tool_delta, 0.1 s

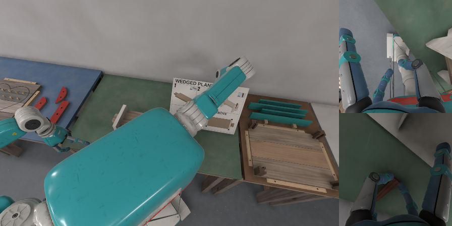R 338 866 732, -4 100 -8, -94 -1 33, 15, tips 0 -14 122, 94 0 110, 0 14 122, -90 0 114. L -437 673 289, 13 99 -1, 5 0 100, 20, tips 0 17 123, 96 0 108, 0 -16 123, -96 0 108. Base. Camera 878, 2 82 57, 100 -2 0

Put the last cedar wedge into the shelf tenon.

R501502501499501503485t500522485i495500504m500468475r504500503 L500500500t500500500i500500500m500500500r500500500
